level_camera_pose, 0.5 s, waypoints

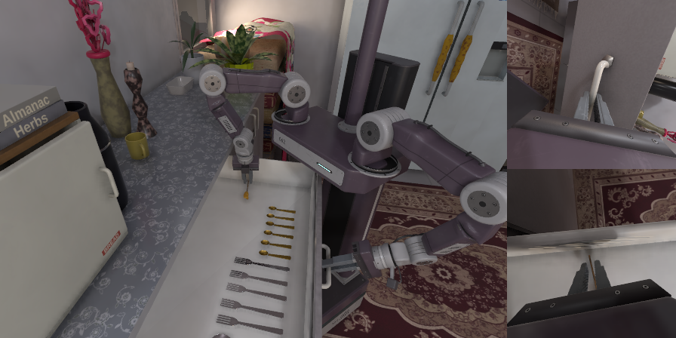R -21 784 1042, 6 97 25, 100 -5 -7, 16. L 233 743 549, -85 50 18, -49 -86 10, 13. Camera 819, 0 57 82, 100 -1 0
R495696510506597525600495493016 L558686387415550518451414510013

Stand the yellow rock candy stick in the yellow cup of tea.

R495701512506597525600495493016 L558686387415550517451414510001
